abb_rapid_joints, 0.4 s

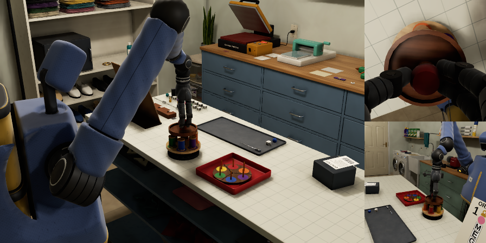R joints 144 -6 -123 99 -41 47 -56, 629 233 155, 0 0 -100, -24 -97 0, 31, tips 0 -28 176, 15 24 177, -15 27 178. Torso joints 462. Camera -105 -1404 899, 38 84 -38, 91 -41 -2
MoveAbsJ [143.7,-6.4,-123.1,99.3,-40.9,46.5,-55.6], vmax, fine, tool0;
g_MoveTo 31.2;
Set_thumb [0.0,-28.4,175.9];
Set_index [15.2,23.8,177.1];
Set_middle [-15.2,27.0,177.7];
Set_torso [461.7];

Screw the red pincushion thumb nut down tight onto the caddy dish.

MoveAbsJ [138.4,-4.0,-116.0,98.5,-52.8,43.3,-10.8], vmax, fine, tool0;
g_MoveTo 16.3;
Set_thumb [0.0,-0.3,164.9];
Set_index [15.2,4.8,170.1];
Set_middle [-15.2,2.9,169.7];
